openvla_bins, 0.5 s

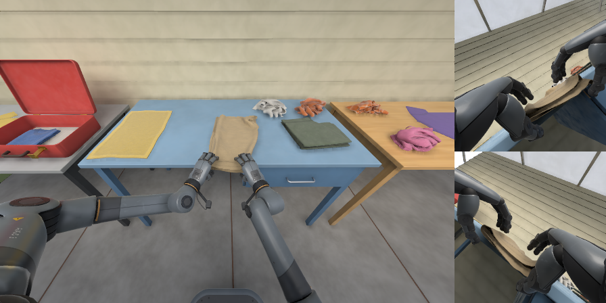R 60 72 701, -31 -9 95, -21 -96 -16, 66, tips 16 6 124, 27 88 125, 6 88 125, -16 88 121. L -64 66 701, 32 -9 94, -21 96 16, 58, tips 17 -10 124, 27 -84 125, 6 -84 124, -16 -84 121. Base. Head 0 43. Camera 1358, 0 -73 -68

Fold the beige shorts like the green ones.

128 126 129 128 128 128 152 128 132 128 128 125 128 128 124 128 129 123 128 128 127 129 128 128 128 129 128 124 128 128 132 128 128 132 128 128 132 128 128 128 128 128 128
